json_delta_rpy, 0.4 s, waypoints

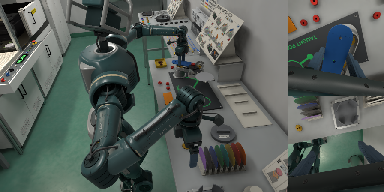R 284 -445 263, 1 0 -100, -1 -100 0, 110. L 475 371 139, 0 0 -100, 59 81 0, 55. Base. Camera 137 -890 837, 4 80 -60, 99 -11 -9

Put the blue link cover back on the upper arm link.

{"right": {"position": {"x": -0.2, "y": 0.0, "z": -0.3}}, "left": {"position": {"x": 31.1, "y": 21.9, "z": -15.0}, "rotation": {"roll": -0.3, "pitch": 0.0, "yaw": 0.4}, "grip": 0.37}, "base": {"forward": 0.1, "left": -0.1, "turn_left": 0.0}}
